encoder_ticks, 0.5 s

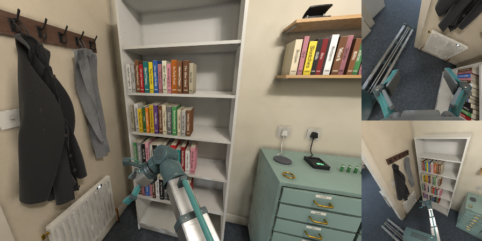R joints -38 116 94 84 36 -89 111, 482 514 132, -8 69 -72, 91 34 23, 96. Torso joints 393. Base. Camera 46 192 565, 94 22 -27, 23 -97 0
1611,3366,94,84,2462,1037,3307,96,393,0,0,2048

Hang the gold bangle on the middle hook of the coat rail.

1757,3370,79,69,2451,1113,3356,96,393,0,0,2048
